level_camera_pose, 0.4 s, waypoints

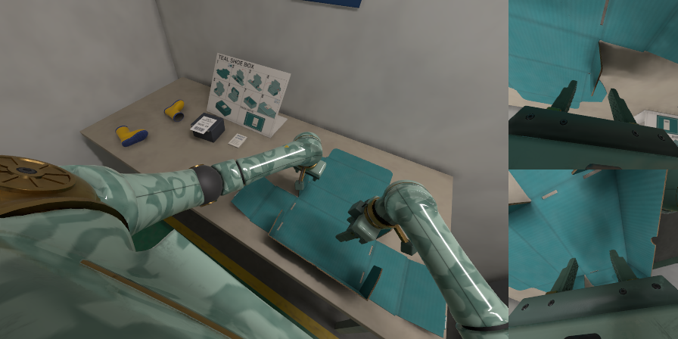R 262 548 242, -19 97 17, -67 0 -74, 59. L 190 576 465, 23 92 33, -82 0 57, 59. Base. Head 35 50. Camera 1456, 0 77 64, 100 0 0
R565637310481597517433500426059 L547644366523592533418500557059 B500500500 E500500

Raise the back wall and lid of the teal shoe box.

R559659315479597515442500419075 L551656371524591534418500557059
